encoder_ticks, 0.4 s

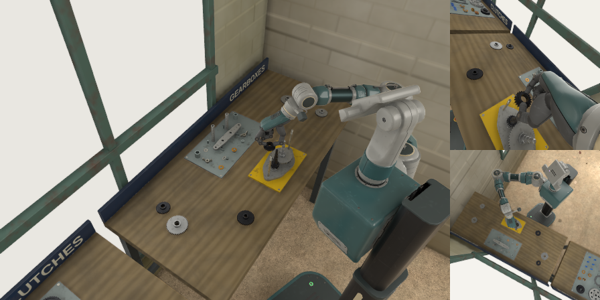R joints 82 54 -77 120 91 -59 18, 443 -31 158, -19 15 -97, 62 78 0, 12, tips 18 28 107, 18 64 108, 7 45 62, -10 43 56, -22 42 51. Torso joints 648. Base. Camera -183 626 1091, 55 -40 -73, -59 -81 0
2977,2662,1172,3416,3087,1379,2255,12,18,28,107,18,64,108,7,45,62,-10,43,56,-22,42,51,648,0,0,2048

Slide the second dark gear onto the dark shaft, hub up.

2938,2726,1182,3420,3142,1384,2129,0,18,35,103,20,54,103,7,44,63,-10,43,56,-22,42,51,648,0,0,2048
